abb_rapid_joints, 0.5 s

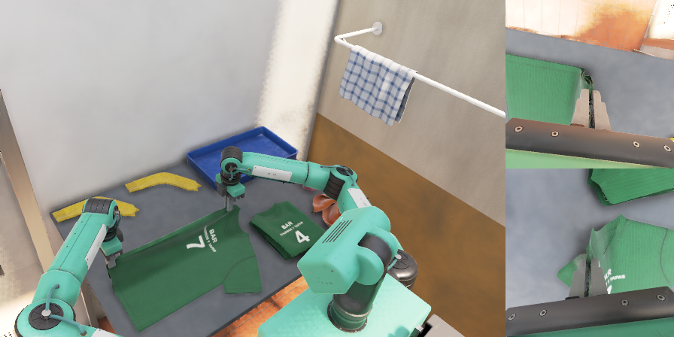R joints 85 36 -78 85 -95 98 -39, 667 -206 111, 0 -1 -100, -100 4 0, 5. L joints 102 35 -106 80 -79 83 -50, 689 231 111, 0 0 -100, 100 -5 0, 4. Torso joints 535. Base. Camera -117 493 1100, 55 -57 -61, -66 -74 9
T_ROB_R: MoveAbsJ [85.1,35.8,-78.4,85.3,-95.3,98.3,-38.8], vmax, fine, tool0;
T_ROB_R: g_MoveTo 4.7;
T_ROB_L: MoveAbsJ [102.2,35.4,-105.6,80.3,-79.0,83.5,-49.8], vmax, fine, tool0;
T_ROB_L: g_MoveTo 4.0;
Set_torso [534.8];
Set_base [0.0,0.0,0.0];

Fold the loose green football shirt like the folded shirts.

T_ROB_R: MoveAbsJ [87.3,38.9,-76.4,93.5,-91.8,102.1,-33.3], vmax, fine, tool0;
T_ROB_R: g_MoveTo 5.9;
T_ROB_L: MoveAbsJ [107.0,39.4,-105.4,88.7,-77.0,86.1,-45.6], vmax, fine, tool0;
T_ROB_L: g_MoveTo 5.7;
Set_base [0.0,0.1,0.0];
